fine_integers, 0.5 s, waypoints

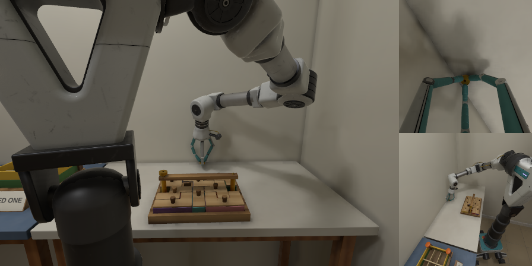R 556 -360 21, 32 -10 -94, -19 97 -17, 16, tips 0 -13 198, 13 8 199, -14 6 198. Base. Camera -301 -80 382, 93 -29 -24, -30 -95 -1
55639,-36005,2114,-3041,28086,-1981,1621,0,-1286,19831,1331,822,19893,-1359,639,19839,0,0,0

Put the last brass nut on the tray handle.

50134,-36304,2075,-3034,28126,-1957,113,0,-833,19706,489,312,19599,-553,356,19614,2,-11,-1
